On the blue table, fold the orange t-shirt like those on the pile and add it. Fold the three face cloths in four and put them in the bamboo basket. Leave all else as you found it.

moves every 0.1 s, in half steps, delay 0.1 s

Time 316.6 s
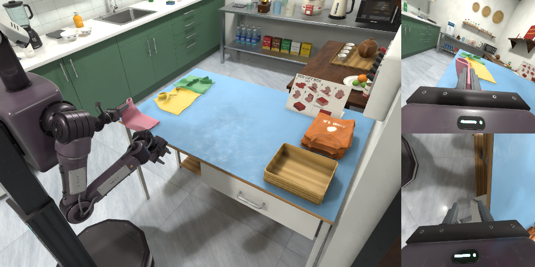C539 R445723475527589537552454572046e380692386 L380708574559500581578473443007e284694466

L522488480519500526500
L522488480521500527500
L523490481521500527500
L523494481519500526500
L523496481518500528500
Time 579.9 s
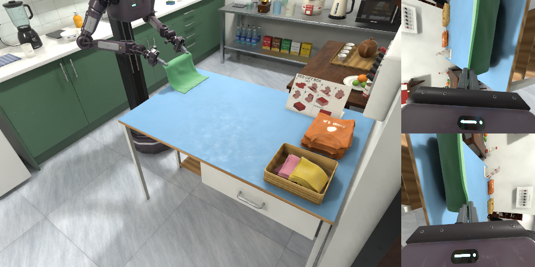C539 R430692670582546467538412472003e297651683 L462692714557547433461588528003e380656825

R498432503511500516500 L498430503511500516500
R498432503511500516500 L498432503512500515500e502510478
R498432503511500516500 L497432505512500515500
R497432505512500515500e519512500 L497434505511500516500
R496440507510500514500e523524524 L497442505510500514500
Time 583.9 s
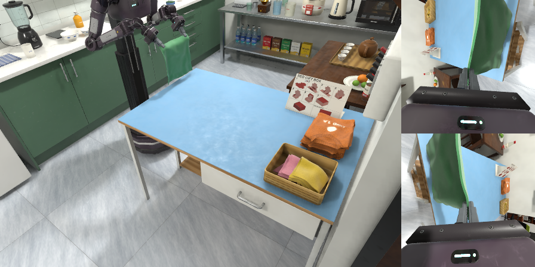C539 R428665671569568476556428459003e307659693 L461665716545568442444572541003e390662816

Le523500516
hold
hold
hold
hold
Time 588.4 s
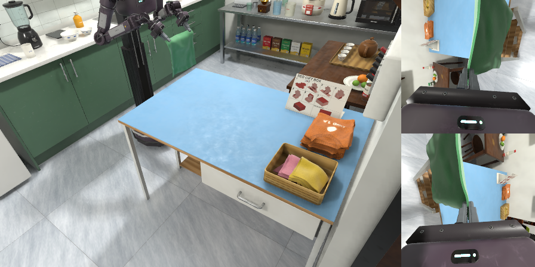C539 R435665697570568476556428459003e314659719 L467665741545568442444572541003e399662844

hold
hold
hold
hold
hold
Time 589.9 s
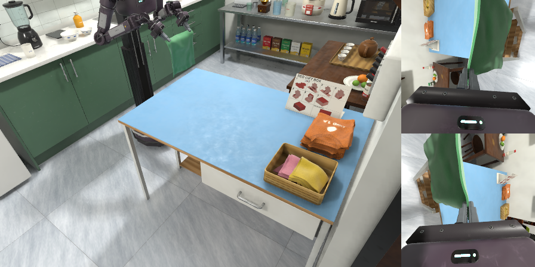C539 R435665697570568476556428459003e314659719 L467665741545568442444572541003e399662844

hold
hold
hold
hold
hold
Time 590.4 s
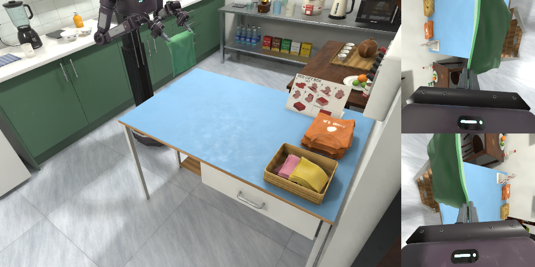C539 R435665697570568476556428459003e314659719 L467665741545568442444572541003e399662844

hold
hold
hold
hold
hold
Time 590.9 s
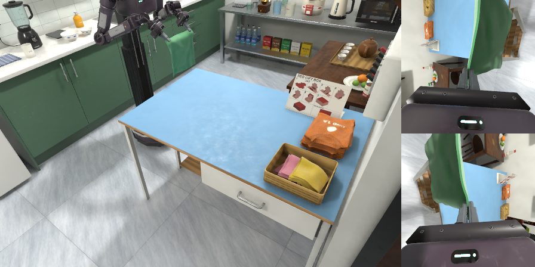C539 R435665697570568476556428459003e314659719 L467665741545568442444572541003e399662844

hold
hold
hold
hold
hold
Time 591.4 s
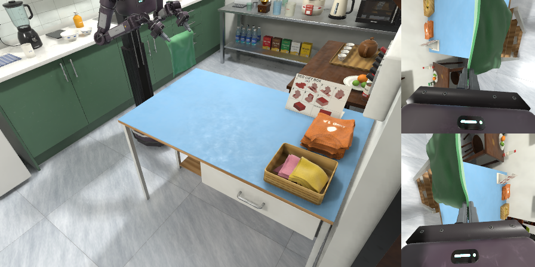C539 R435665697570568476556428459003e314659719 L467665741545568442444572541003e399662844

hold
Le505500503
Le519498514
Le531496522
Le532496520
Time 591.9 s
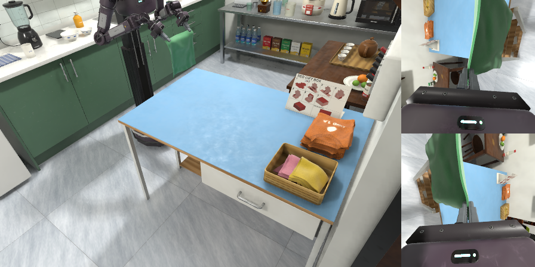C539 R435665697570568476556428459003e314659719 L468665741545568442444572541003e404661847

Le531496519
R495500504502500501500 L493500503e519496512
R489504510504500505500 L488504509504500505500e483502494
R482512517505502510500 L481512516507500511500e449506476
R480522518509502515500 L480520521509500515500e427508455
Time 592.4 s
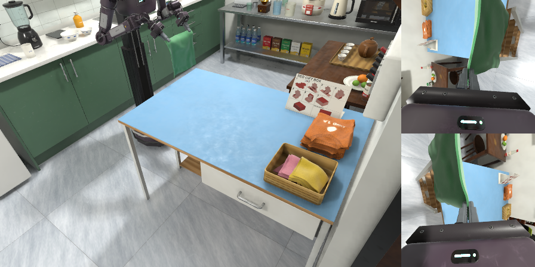C539 R434666698568570478558430458003e315660723 L466666743543570443442570542003e406660850

R482534515512500519500 L482532517511500516500e420508439
R488546512512500519500 L489544510513500517500e436508437
R498550503511500516500 L501550503511500516500e460506443
R514542490507500511500 L512544488509500512500
R529532480505500508500 L526534481506500506500
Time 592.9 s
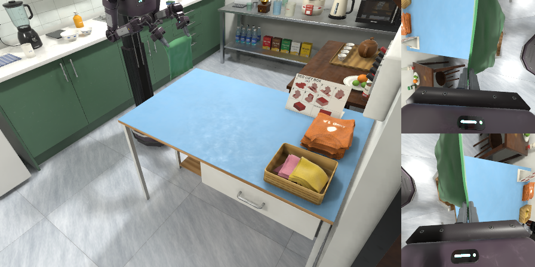C539 R432678700556582485568445451003e329663744 L465678745531582451432555549003e389662833

R537530471504502505500 L538528472504500505500
R542526470504502505500 L545524469504500505500
R541524471502500504500 L541524471504500505500
R538524472502500504500 L537524474502500504500
R536524473502500504500 L537524474
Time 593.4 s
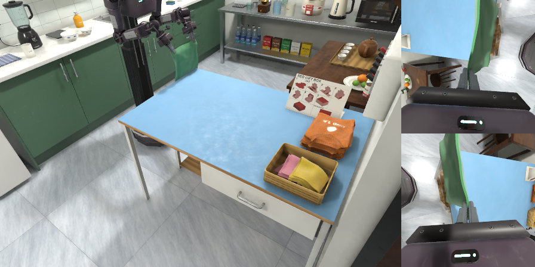C539 R444686692552585488570450449003e342666738 L476686736527585454430550551003e396665818

R536524473502500504500 L537524474501500503500
R536524473 L537524474503500502500
R537524471501500503500 L537526474503498502500
R536526473 L536526475
R536526475502500501500 L536526475501500503500
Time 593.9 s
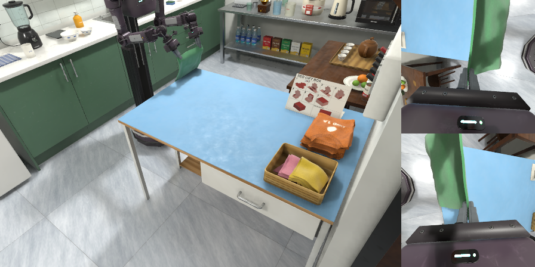C539 R455693683549586489572453449003e351666729 L487693728526586456429547552003e407666811

R535526474 L536526475
R536526473 L536526473
R536528475 L536528475
R536528475 L536528475e534494479
R535530474 L535530477e534492476
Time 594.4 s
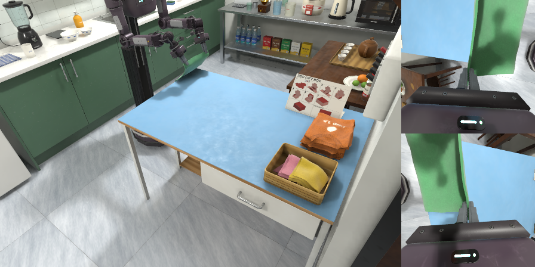C539 R465702676549587490572453448003e358665718 L498702721525587456428547552003e416665804

R532530475 L534530476
R533532478498500499500 L534532476499500497500
R533534478 L533534478498500496500
R531536477498500496500 L530536478
R530536478 L529536480499500497500
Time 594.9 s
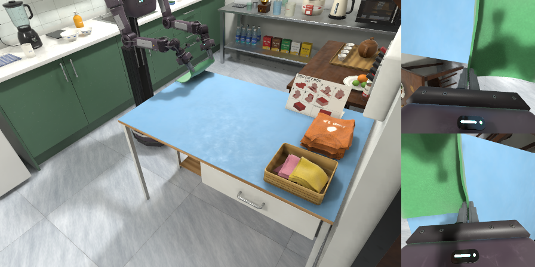C539 R475712669550586489571452449003e365661710 L507712714526586455429548552003e426662799

R530534478498500496500 L530534478498500496500
R530530478 L531530479
R526524481 L528524482497500498500
R520516487498500496500 L524516484
R512508491 L516510489499500497500
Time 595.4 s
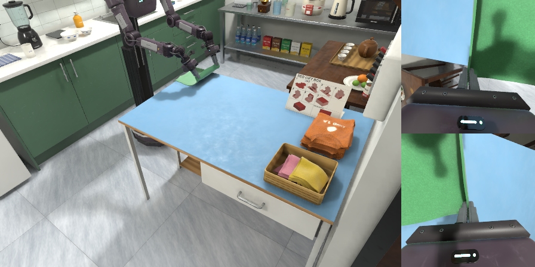C539 R483720663552584488570449450003e372657705 L515720708527584454430550551003e435658794

R506504494 L509502494
R503500499 L503500499
hold
hold
hold
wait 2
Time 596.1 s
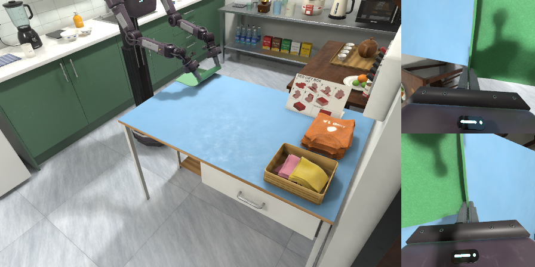C539 R484721662553584488570449450003e374656704 L517721707528584454431551551003e436657793

hold
L496496502
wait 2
R496488502 L496490502
R492478505501502503500 L494480506501498503500
R488470509502502504500 L489472510502498504500
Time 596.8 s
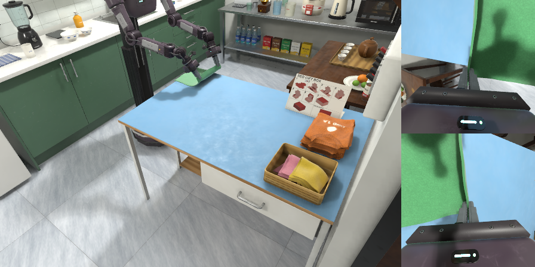C539 R484718662552584487570449449003e373657704 L516718707528584454430551550003e435657794

R484466514502500504500 L485466512502500504500
R478466517504500505500 L478466517504500505500
R473466521503500507500 L473466521503500507500
R467472522505500508500e491510523 L467470522503500507500e476508501
R464476525506500506500 L464476525506500506500e473508502
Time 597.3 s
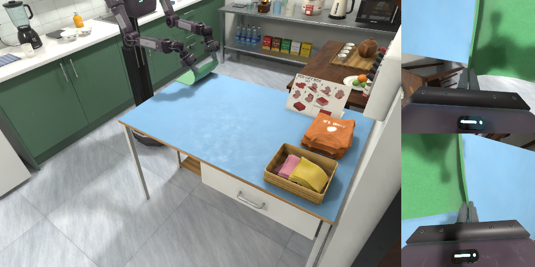C539 R478710667548587490572454448003e369660709 L510710712524587456428546552003e429660796

R461482525505500508500 L461482525506500506500
R460486527505500508500 L460486527505500508500
R460490527505500508500 L462492528505500508500
R462494528505500508500 L462494528505500508500
R463500529505500508500 L462500528506500509500
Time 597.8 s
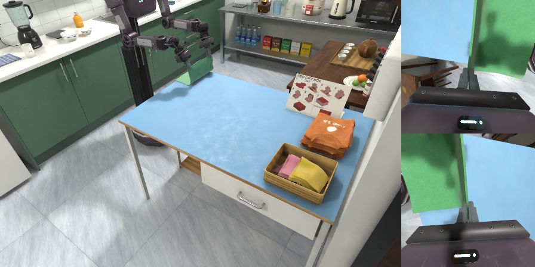C539 R467706674543590494574461446003e364663716 L500707719519590460425539553003e421663799

R462506528505500508500 L462506528506500509500
R463514526506500509500 L463514526505500508500
R464520525506500509500 L464520525505500508500
R466526524506500509500 L464526525506500509500
R466528524506500509500 L465528523506500509500
